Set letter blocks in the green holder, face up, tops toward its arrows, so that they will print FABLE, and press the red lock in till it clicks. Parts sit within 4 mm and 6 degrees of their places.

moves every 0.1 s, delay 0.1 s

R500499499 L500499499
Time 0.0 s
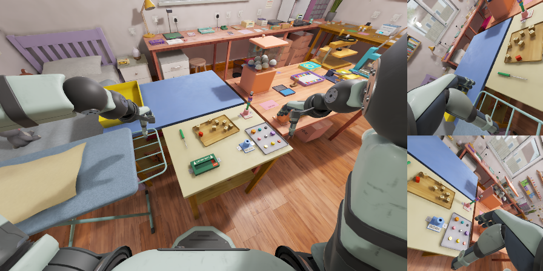C550 R574584335499600500500500600081t513490603i518589604m503590605r489590602e539506263 L450593339499600500499500400080t513510603i518411604m503411605r489410602e407520266

B500499495
B501498482
B502496464
R503501499 L503499499 B503495449
B503493438
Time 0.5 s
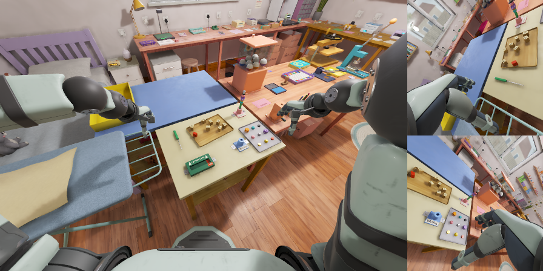C550 R575584335500600500500500600081t513490603i518589604m503590605r489590602e540506263 L450593339500600500499500400080t513510603i518411604m503411605r489410602e408520266

B503492433
B503492433
B503493439
B502495450
B502497466
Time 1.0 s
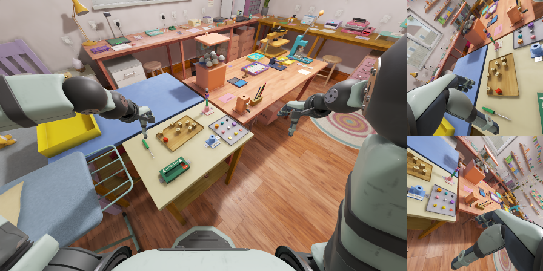C550 R574584334499600500500500600081t513490603i518589604m503590605r489590602e537506263 L450593339499600500499500400080t513510603i518411604m503411605r489410602e405520264

B501499483
L498500499
hold
hold
hold
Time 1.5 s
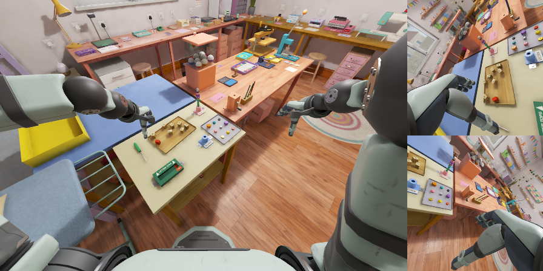C550 R574584335500600500500500600081t513490603i518589604m503590605r489590602e539506263 L450593339499600500499500400080t513510603i518411604m503411605r489410602e407520266

hold
hold
hold
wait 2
Li499500500m500511500r500504501
Li497500500m500533492r500524499
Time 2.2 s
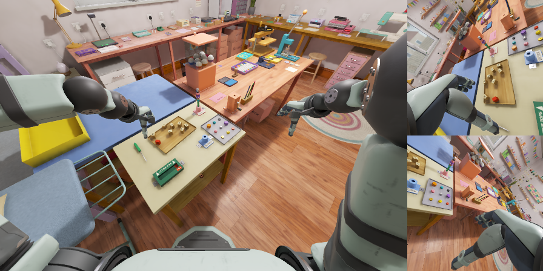C550 R574584335500600500500500600081t513490603i518589604m503590605r489590602e539506263 L450593339499600500499500400080t513510603i518411604m503411605r489410602e407520266

Li496500500m501547473r501550481
Li496500500m502538461r502549460
Lm502519467r502528457
Lm501505483r501507473
hold
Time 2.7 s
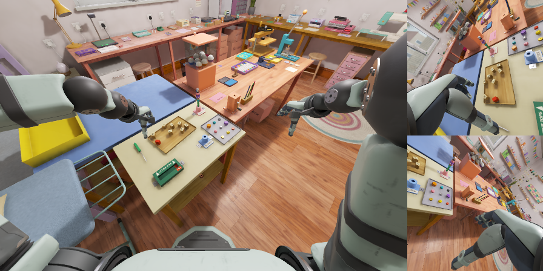C550 R574584335500600500500500600081t513490603i518589604m503590605r489590602e539506263 L450593339499600500499500400061t513510603i513411604m505463566r491467562e407520266

Lr500500497
Lt500498501i500507502
L500500500t500494501i500510501
L497504504t500491501i500512501
L493510512500499500500t500489501i500511500
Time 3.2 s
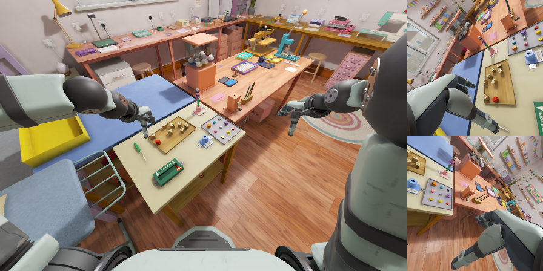C550 R574584335500600500500500600081t513490603i518589604m503590605r489590602e539506263 L450593340500600500499500400053t513508604i513420605m505464563r491467556e407520266

L488517520500498500500t500491500i500510500
L483525529500498500500t500494499i500511500
L480529534500498500500t500495499i500505500
L478530536501498500500t500493500i500505500
L478530535501497500500t500491500i500504500
